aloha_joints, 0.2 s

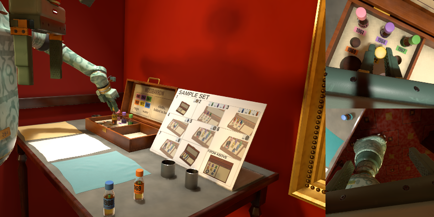R joints 115 55 -89 127 -111 119 -147, 352 -213 1159, 0 0 -100, 0 -100 0, 110. L joints 92 101 -117 97 -139 51 55, 329 679 918, 31 39 -87, 78 -62 0, 20. Torso joints 376. Base. Camera 557 -681 1200, 2 98 -19, 100 -1 5
[1.604, 1.764, -2.042, 1.689, -2.427, 0.882, 0.967, 0.18, 2.001, 0.952, -1.550, 2.219, -1.938, 2.079, -2.559, 1.00, 0.376, 0.000, 0.000, 0.000]

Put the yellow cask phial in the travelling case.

[1.600, 1.757, -2.052, 1.685, -2.431, 0.870, 0.984, 0.11, 2.001, 0.952, -1.550, 2.219, -1.938, 2.079, -2.559, 1.00, 0.376, 0.000, 0.000, 0.000]
